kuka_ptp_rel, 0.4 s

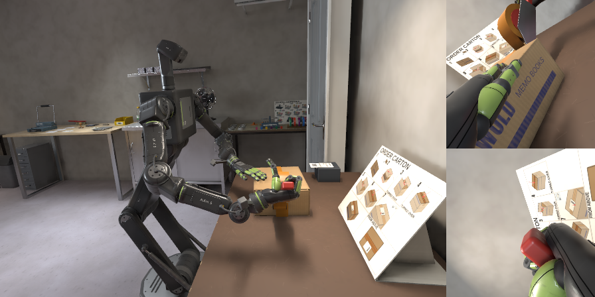R joints 19 47 -25 63 31 46 168, 578 -432 269, 41 45 79, 91 -26 -32, 62, tips 16 -36 106, 19 42 66, 3 40 65, -11 32 61, -21 27 61. L joints 33 25 -80 109 -13 -45 58, 392 -86 56, 33 -30 -89, -66 61 -45, 29, tips 56 -104 74, 27 -143 97, 4 -154 102, -18 -145 98, -40 -122 86. Torso joints 466. Base. Camera 521 -1235 528, -20 95 -23, 98 19 -7

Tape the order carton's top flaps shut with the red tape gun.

R: PTP_REL {A1 -2.23, A2 -1.39, A3 1.73, A4 5.45, A5 1.28, A6 -3.57, A7 -4.30}
R: GRIP(63.7)
R: SET_index({index_x 2.5, index_y -2.8, index_z -0.2})
R: SET_middle({middle_x 4.2, middle_y -2.8, middle_z 2.2})
R: SET_little({little_x -0.1, little_y -0.1, little_z -2.0})
L: PTP_REL {A1 -0.33, A2 0.19, A3 0.07, A4 -0.27, A5 -0.36, A6 0.53, A7 0.14}
L: GRIP(14.4)
L: SET_index({index_x -0.1, index_y 1.1, index_z 1.0})
L: SET_little({little_x 0.3, little_y -0.3, little_z -1.1})
SET_base({forward 0.1, left 0.0, turn_left -0.05})
